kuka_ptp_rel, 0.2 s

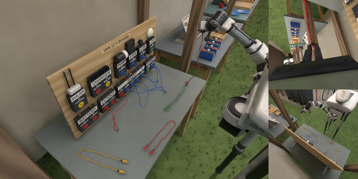R joints 102 110 -56 99 72 -90 54, 607 -454 484, 44 -66 -61, 83 56 0, 11. Torso joints 666. Base. Camera 328 646 946, 45 -58 -68, -80 -60 -1

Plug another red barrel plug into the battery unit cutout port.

PTP_REL {A1 -1.47, A2 1.20, A3 3.52, A4 -2.34, A5 -0.24, A6 -0.20, A7 -3.24}
GRIP(0.0)
SET_torso({t1 -1.7})
